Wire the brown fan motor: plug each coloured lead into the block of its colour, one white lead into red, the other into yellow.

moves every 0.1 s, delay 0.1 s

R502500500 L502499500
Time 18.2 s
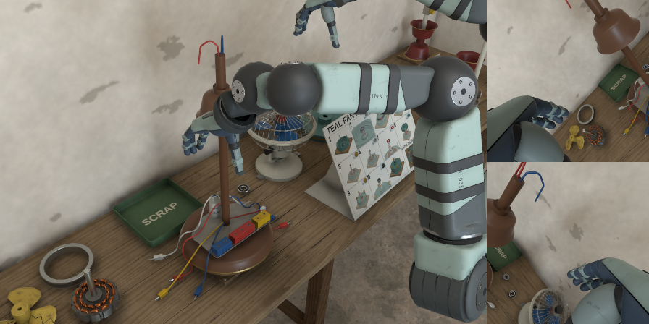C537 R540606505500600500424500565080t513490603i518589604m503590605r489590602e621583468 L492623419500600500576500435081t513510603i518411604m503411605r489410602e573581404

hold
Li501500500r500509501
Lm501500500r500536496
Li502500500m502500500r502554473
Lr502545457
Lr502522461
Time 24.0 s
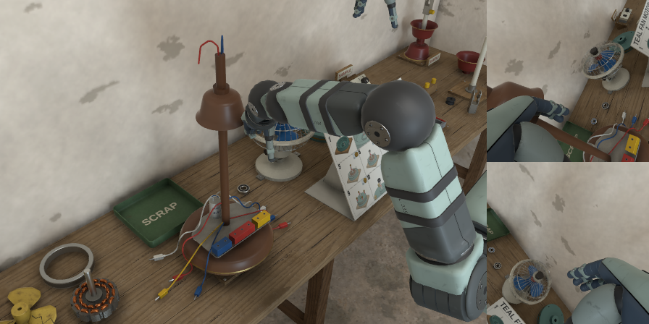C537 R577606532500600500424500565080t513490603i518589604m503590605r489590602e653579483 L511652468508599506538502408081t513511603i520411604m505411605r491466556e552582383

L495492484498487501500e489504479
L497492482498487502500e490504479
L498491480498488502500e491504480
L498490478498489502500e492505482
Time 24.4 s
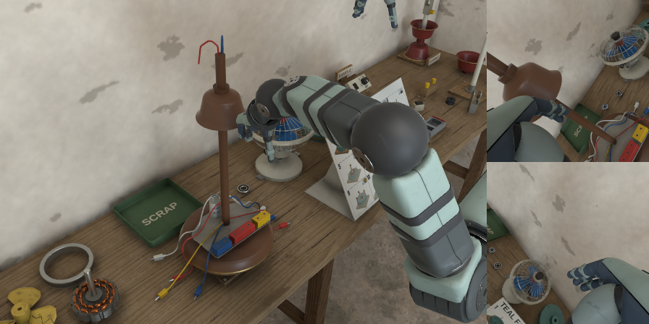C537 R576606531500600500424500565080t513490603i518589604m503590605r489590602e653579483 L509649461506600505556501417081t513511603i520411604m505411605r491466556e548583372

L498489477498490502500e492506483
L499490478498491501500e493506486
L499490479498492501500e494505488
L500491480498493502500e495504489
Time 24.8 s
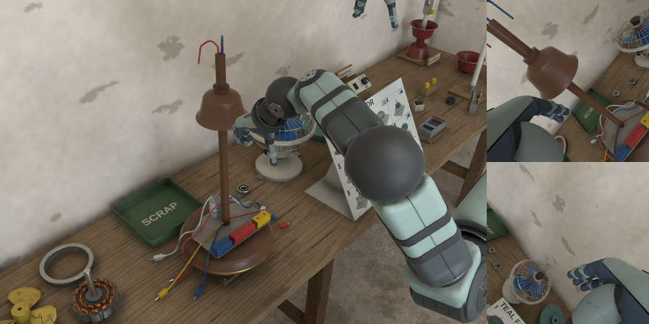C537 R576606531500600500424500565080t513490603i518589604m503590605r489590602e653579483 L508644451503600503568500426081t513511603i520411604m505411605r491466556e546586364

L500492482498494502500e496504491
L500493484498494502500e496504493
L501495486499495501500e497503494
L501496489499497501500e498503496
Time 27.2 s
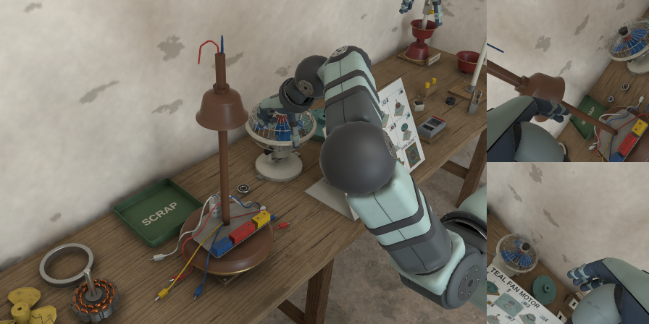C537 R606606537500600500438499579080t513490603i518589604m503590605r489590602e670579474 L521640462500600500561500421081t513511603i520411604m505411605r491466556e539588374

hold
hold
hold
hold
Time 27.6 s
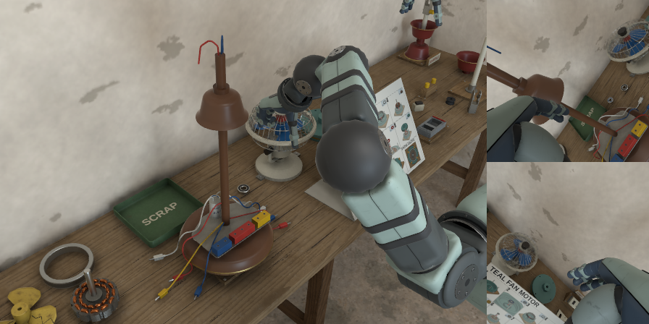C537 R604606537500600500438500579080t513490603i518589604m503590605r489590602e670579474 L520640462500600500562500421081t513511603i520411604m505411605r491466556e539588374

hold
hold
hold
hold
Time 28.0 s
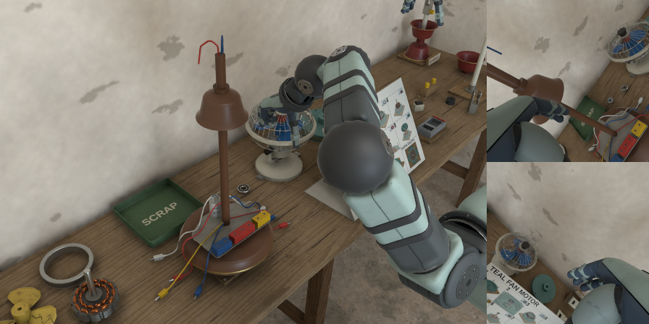C537 R605606537500600500438500579080t513490603i518589604m503590605r489590602e670579474 L520640462500600500562500421081t513511603i520411604m505411605r491466556e539588374

R501501499 L501501499
R501503498e499504501 L501503499e500504501
R501507498e498509500 L501507499e500509501
R501512499e498513500 L501511499e500513501
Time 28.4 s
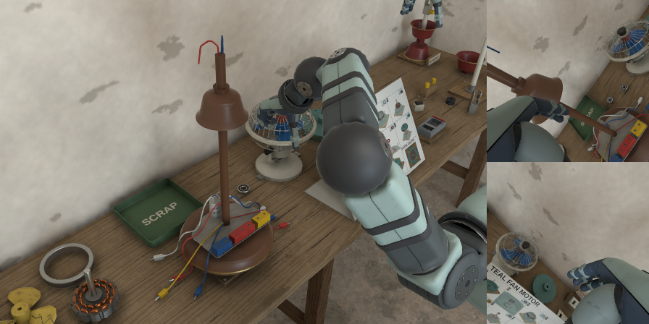C537 R605608536500600500438500579080t513490603i518589604m503590605r489590602e670581474 L520642462500600500562500421081t513511603i520411604m505411605r491466556e539590374

R501515500e498517501 L501515499e500517501
R501519499e499520501 L501519499e500520501
R501522499e501521502 L501522499e499521501
R501525499e503521503 L501525499e498522501
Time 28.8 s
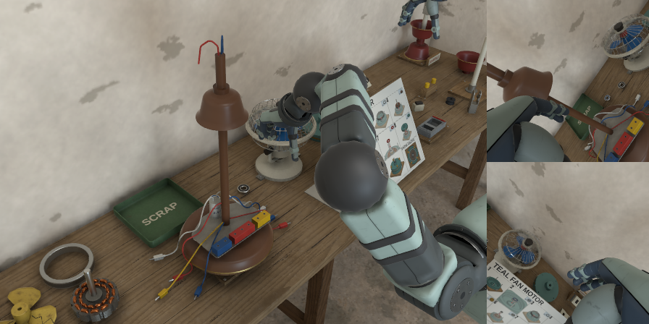C537 R605617537500600501438500579080t513490603i518589604m503590605r489590602e670590474 L520651462500600500562500421081t513511603i520411604m505411605r491466556e539598374

R501523499e501521502 L501523499e498521501
R501519499e499520501 L501519499e500520501
R501518499e498520500 L501518499e500520501
R501519499e498520501 L501519499e500520502
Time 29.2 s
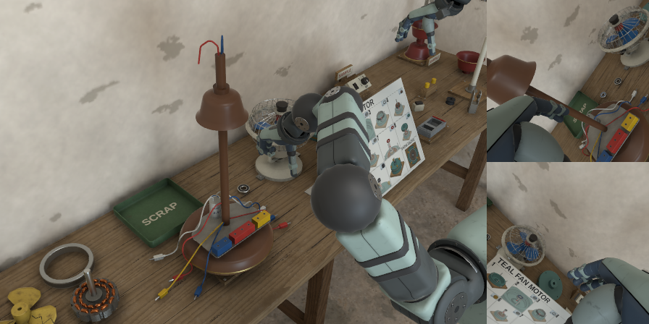C537 R605627537500600500438500579080t513490603i518589604m503590605r489590602e671599475 L520661462500600500562500421081t513511603i520411604m505411605r491466556e539607374

R501520499e499520501 L501520499e500520502
R501519499e499520501 L501519499e500520501
R501519499e499520501 L501520499e500520501
R501519499e499520501 L501518499e500519501
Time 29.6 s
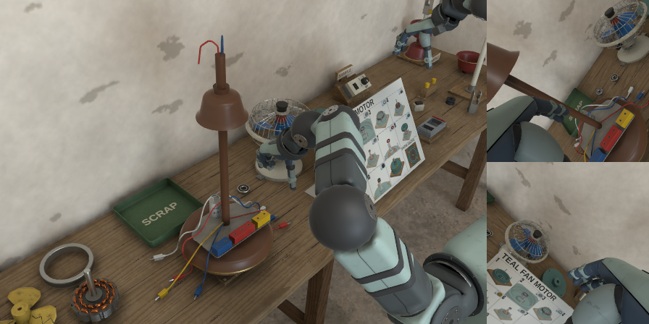C537 R605636537500600501438500579080t513490603i518589604m503590605r489590602e671608475 L520670462500600500562500421081t513511603i520411604m505411605r491466556e539616374

R501518499e498520501 L501518499e500520502
R501519499e499520501 L501519500e500520502
R501519499e499520500 L500519500e500520501
R501521499e499521501 L500521499e499521501
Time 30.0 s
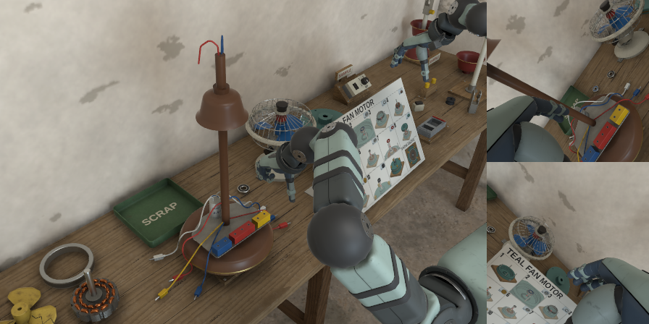C537 R605645537500600500438500579080t513490603i518589604m503590605r489590602e671616475 L520679462500600500562500421081t513511603i520411604m505411605r491466556e539625374

R501520499e499520501 L501519499e500520501
R501518499e498520500 L501518499e500519501
R501518499e498520500 L501519499e500520501
R501520499e499521501 L501520499e499521501
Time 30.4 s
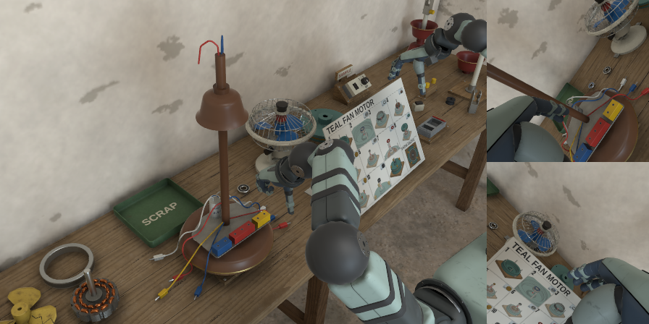C537 R605654537500600501438500579080t513490603i518589604m503590605r489590602e671625475 L520688462500600500562500421081t513511603i520411604m505411605r491466556e539634374

R501521499e499521501 L501520499e499521501
R501520499e499521501 L501520499e500520501
R501519499e498521501 L501520499e500520501
R500520499e499521501 L501519499e500520501
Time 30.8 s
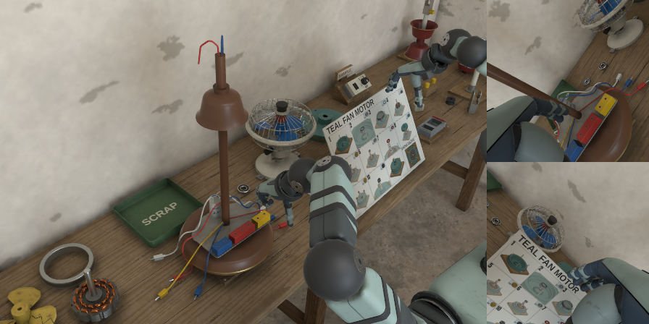C537 R605663537500600500438500579080t513490603i518589604m503590605r489590602e671635475 L520697462500600500562500421081t513511603i520411604m505411605r491466556e539643374

R500519499e498520500 L501518499e500520501
R501519499e499520501 L500519500e500520501
R501519499e499520501 L500520500e500520502
R501520499e499520501 L501519499e500520501
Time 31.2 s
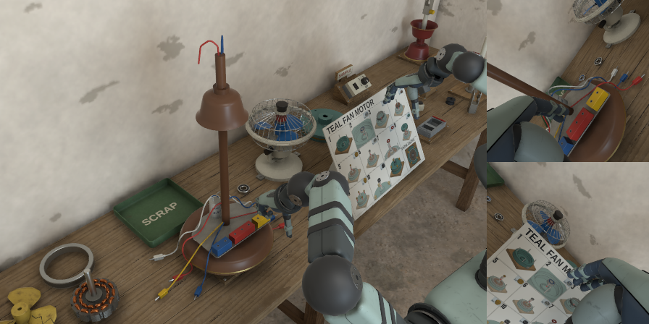C537 R605672537500600500438500579080t513490603i518589604m503590605r489590602e671644475 L520706462500600500562500421081t513511603i520411604m505411605r491466556e539652374

R501519499e498520500 L501518499e500520501
R501516499e497520499 L501516499e501520501
R501512499e495519499 L501513499e502518501
R501508499e496513500 L501508499e501512501
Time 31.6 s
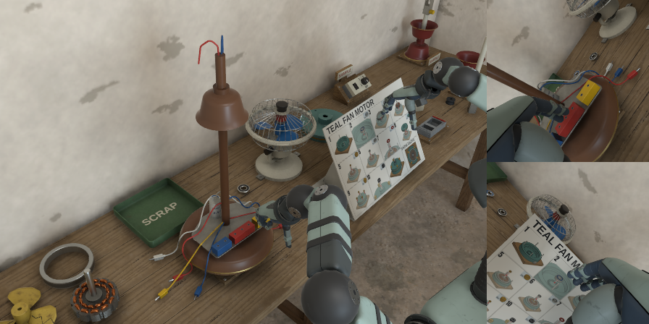C537 R605679537500600500438500579080t513490603i518589604m503590605r489590602e670652474 L520713462500600500562500421081t513511603i520411604m505411605r491466556e539661374

R501505499e498506501 L501504499e500506501
hold
hold
L497501499498500499500t500499500i500504501m500501500
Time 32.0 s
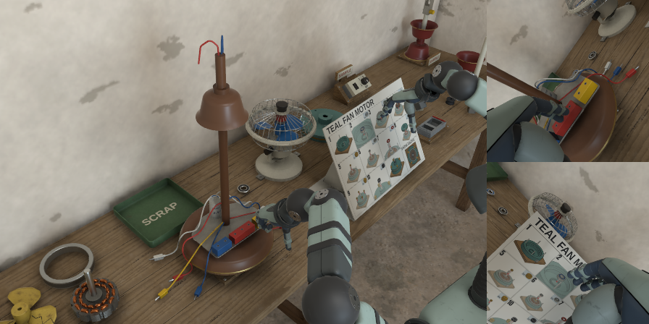C537 R605680536500600500438500579080t513490603i518589604m503590605r489590602e670654474 L520714462500600500562500421081t513511603i520411604m505411605r491466556e539662374

L493501498496499497500t500496501i500507501m500505500e495502509
L485501496493498496500t500492501i500510501m500508500e493504514
L475501494490498495500t500490501i500511500m500510500e496503518
L463502493489497494500t500489500i500511500m500511500
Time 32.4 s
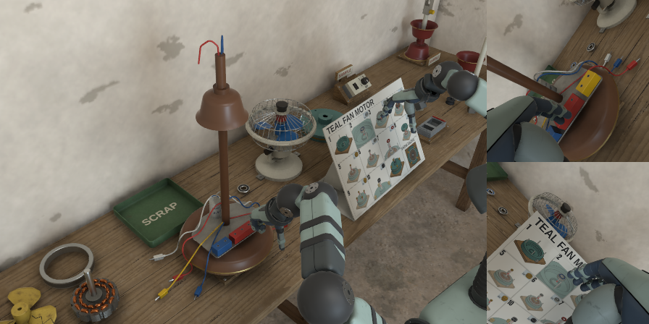C537 R605680536500600500438500579080t513490603i518589604m503590605r489590602e670654474 L513715460506599490563488423071t513503604i520422606m505418605r491466556e537663379

L454502491489496495500t500489500i500511500m500511500
L448503489491496497500t500489500i500511500m500512500
L445504488494496499500t500489500i500504500m500511500
L444506487497496502500t500495500i500504500m500505500
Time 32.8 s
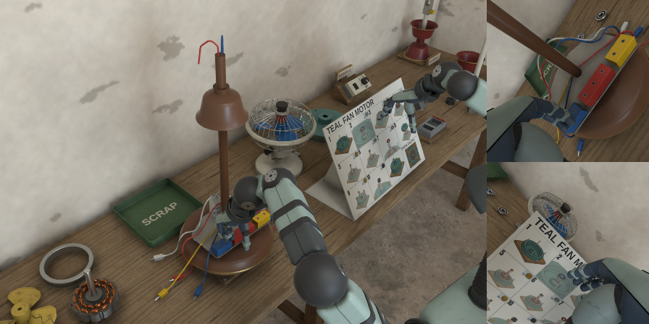C537 R605681537500600500438500579080t513490603i518589604m503590605r489590602e670654474 L491716454514596477566474430045t513490605i520434606m505432605r491466556e536665390

L445508487500496504500t500496500i500504500m500505500
L445513487502497505500t500497500
L448518489504497506500t500496500i500502500m500503500
L452525494505496507500t500496499i500503499m500502499r500500499
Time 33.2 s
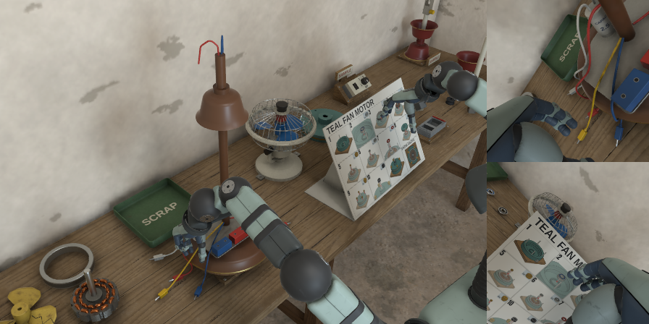C537 R605680536500600500438500579080t513490603i518589604m503590605r489590602e670654474 L466722448508598479571480433036t513486605i520438606m505437605r491466556e529672394

L459531498506496507500t501487498i500507499m500506498r500500497
R501500500 L468538501506496508500t499500500i501500500m500501500r501500500
L477541502506496507500t500502501i500497501m500499501r500500501
L486538503506497506500
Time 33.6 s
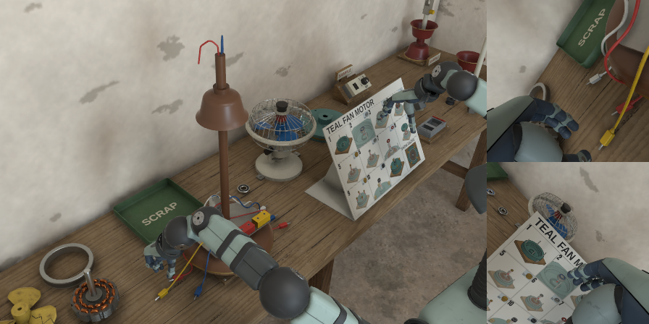C537 R604680537500600500438500579080t513490603i518589604m503590605r489590602e670654474 L451739448499599487577493436030t513481604i520439605m505439605r492466555e521681391

L494533502505498505500i500498500
L499523501503499503500t500501500
L501514500
L502506500
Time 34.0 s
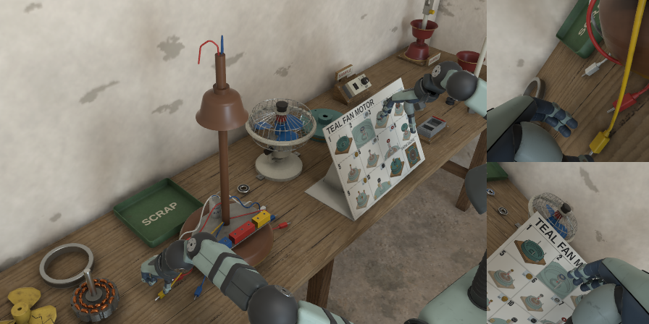C537 R604680536500600501438500579080t513490603i518589604m503590605r489590602e670654474 L449750449494600492578500438033t513484605i520438605m505438605r491466556e517686387

L501502500500500501500
hold
hold
L503502500501499499500t500498500i500502500m500502500
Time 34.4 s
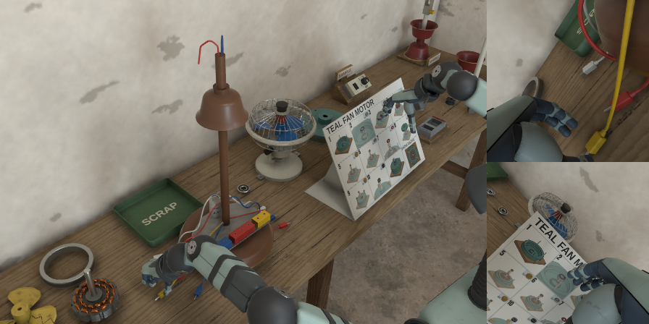C537 R605680536500600501438500579080t513490603i518589604m503590605r489590602e670654474 L449751449493599492578500438034t513484605i520438605m505438605r491466556e517686387

L504506502t500499500i500501500m500501500
L505510503501499499500t501488497i499506499m500506498r500500499
L505512503t500498500i500501500m500501500
L503509502501499500500t500495499i500502499m500502499
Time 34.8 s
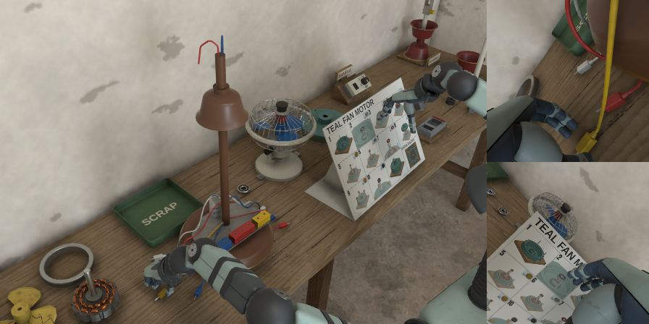C537 R605681537500600500438500579080t513490603i518589604m503590605r489590602e670654474 L450755450495600493579500439023t513477603i520441605m505442604r491466555e516688387

L502506501t501485496i499508498m500508498r500500498
Lt500499500i500501500m500501500r500500501
Lt501490498i499505500m500505499r500500499
Lt499510503i501496502m500496502r500500501
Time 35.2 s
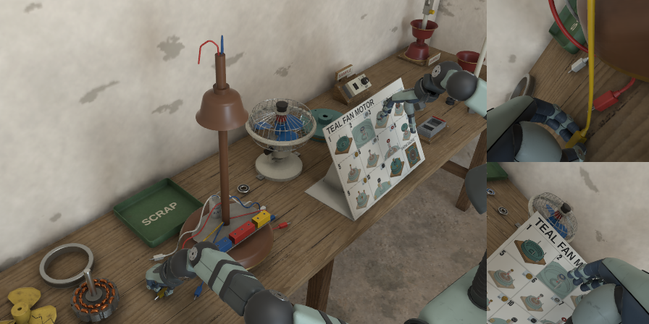C537 R604681536500600501438500579080t513490603i518589604m503590605r489590602e670654474 L450757450495600494579500439014t514472603i519444604m505445604r491466555e516689387

Lt499508502
hold
hold
Lt500495500i500505500m500504500
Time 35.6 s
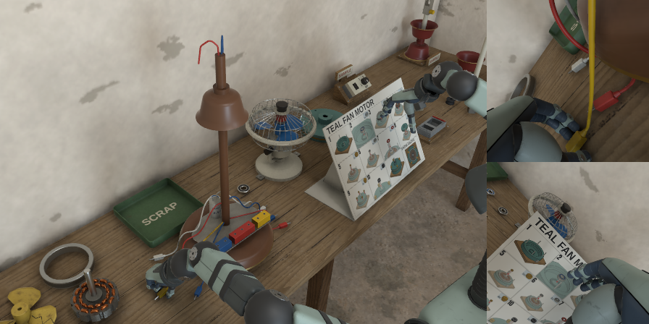C537 R605681536500600501438500579080t513490603i518589604m503590605r489590602e670654474 L450757450495600494579500439024t512479605i520442606m505442605r491466555e516689387

L500499500t500493500i500507500m500505500
Lt500494500m500505500
Lt500495500i500507500m500505500
Lt500495500i500507500m500505500
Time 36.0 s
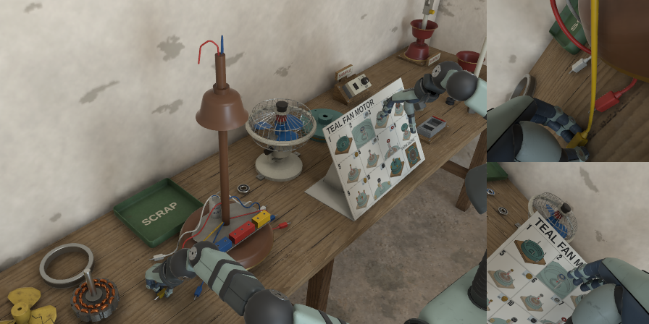C537 R605681537500600500438500579080t513490603i518589604m503590605r489590602e670654474 L450757451495600494579500439012t513472605i520449606m505448606r491466555e516689387

Lt500495500i500507500m500506500
Lt500498500i499504499m500501500
Lt501491497i498506498m500503498
Lt502484494i498508496m500506496r500500497
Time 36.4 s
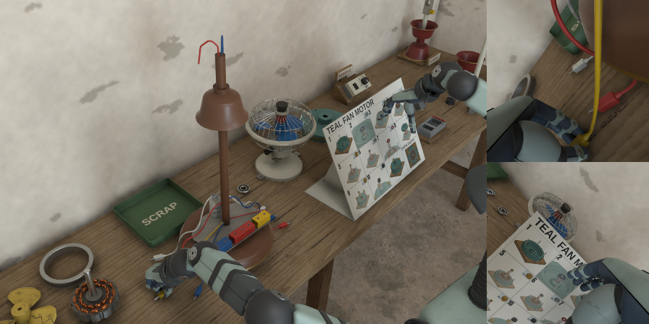C537 R605681537500600500438500579080t513490603i518589604m503590605r489590602e670654474 L450757451495600494579500439009t512472605i520452606m505450606r491466555e516689387

L501498499t502481492i498510496m499508496
L501493499
L502483499500498500500t503481493i498511496m499509496r500500498
L503472499501497500500r500500498
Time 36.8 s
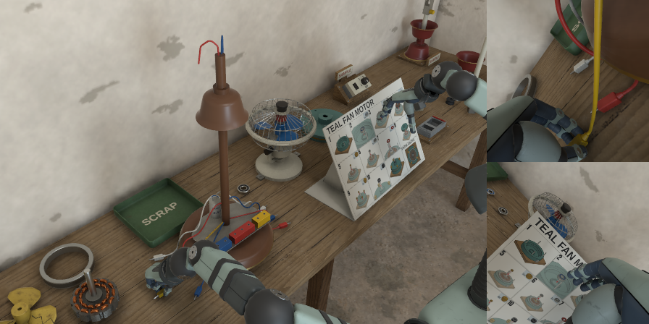C537 R604681536500600500438500579080t513490603i518589604m503590605r489590602e670654474 L450754450495600494580500440007t512471604i521452606m505450605r491466552e517687387

L506462498503495500500r500500498
L510454497504491500500
L516449498505488501500r500499498
L524447500507485501500e515479493
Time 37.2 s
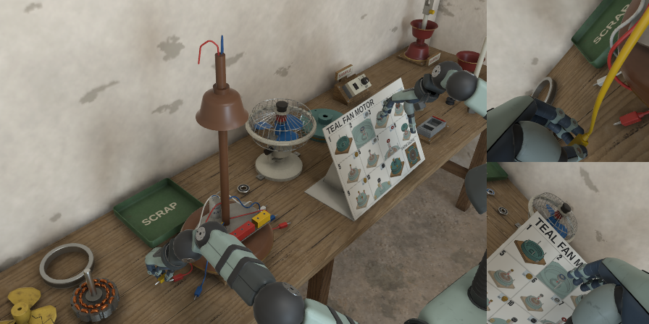C537 R604680536500600501438500579080t513490603i518589604m503590605r489590602e670654474 L454735450495600500587504451007t512471605i521453606m505450605r491466550e522679385

L530449502510482501500
L533454504511479502500r500499498
L535459508512478503500
L537464513513477504500
